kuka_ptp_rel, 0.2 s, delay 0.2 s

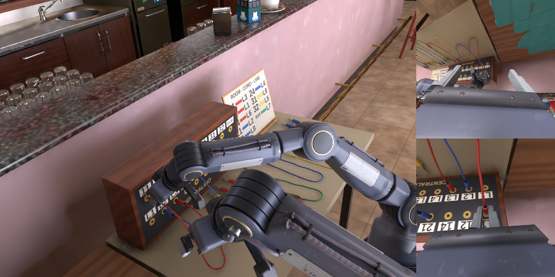R joints -43 63 12 38 -54 71 55, 616 182 176, 62 -1 -78, 0 100 -1, 12. L joints -21 -28 -17 91 -10 84 -32, 312 331 326, 53 -28 -80, 47 88 0, 110. Torso joints 323. Base. Camera 3 719 832, 53 -68 -51, -81 -57 -8

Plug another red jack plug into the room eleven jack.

R: PTP_REL {A1 0.12, A2 1.11, A3 0.06, A4 -2.20, A5 0.16, A6 0.46, A7 -1.16}
R: GRIP(0.4)
L: PTP_REL {A1 -0.02, A2 0.02, A3 -0.09, A4 -0.02, A5 0.02, A6 -0.01, A7 -0.06}
